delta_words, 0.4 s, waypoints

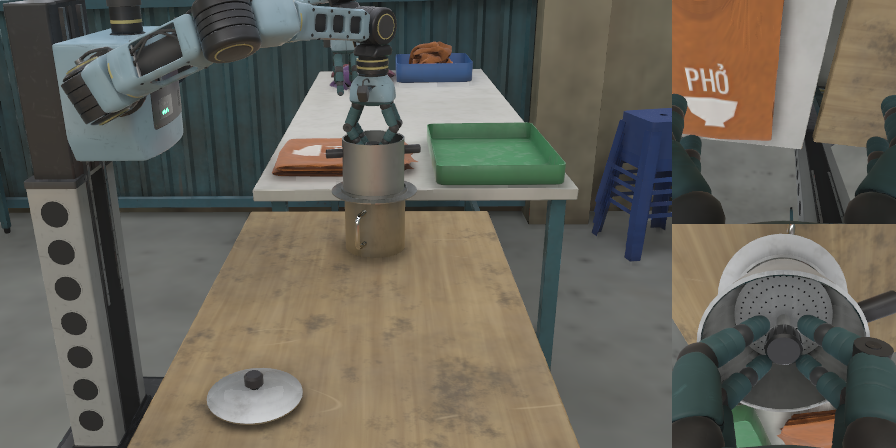R 62 342 1325, 0 100 1, -97 0 25, 20, tips 19 -18 131, 19 18 131, -19 18 131, -19 -18 131. L 17 288 1657, 2 100 2, 5 2 -100, 112, tips 19 79 123, 19 -79 124, -19 -78 124, -19 78 124. Base. Camera 557, -1 36 93, 100 3 0

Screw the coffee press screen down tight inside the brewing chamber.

R right 1 ccw 59t500500500i500500500m500500500r500500500 L right 0t500500500i500499500m500500500r500500500
